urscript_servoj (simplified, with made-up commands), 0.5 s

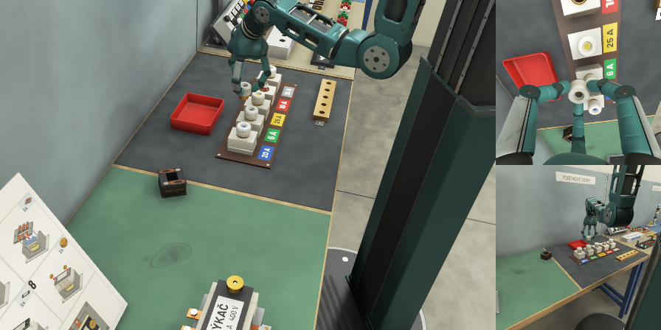R joints 43 -4 106 -15 -65 -156, 312 -247 125, 0 1 -100, -43 90 1, 31, tips 0 -23 151, 21 12 152, -21 12 152. Torso joints 827. Base. Camera 547 826 749, -19 -76 -62, -98 18 8
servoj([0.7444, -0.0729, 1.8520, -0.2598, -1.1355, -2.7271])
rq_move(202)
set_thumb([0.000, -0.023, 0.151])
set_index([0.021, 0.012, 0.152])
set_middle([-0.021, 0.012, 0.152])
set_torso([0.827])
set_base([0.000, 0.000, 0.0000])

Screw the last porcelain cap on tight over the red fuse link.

servoj([1.0848, 0.0360, 1.7497, -0.1523, -1.1051, -2.9141])
rq_move(227)
set_thumb([0.000, -0.016, 0.148])
set_index([0.008, 0.005, 0.146])
set_middle([-0.008, 0.005, 0.146])
set_base([0.000, 0.000, -0.0001])
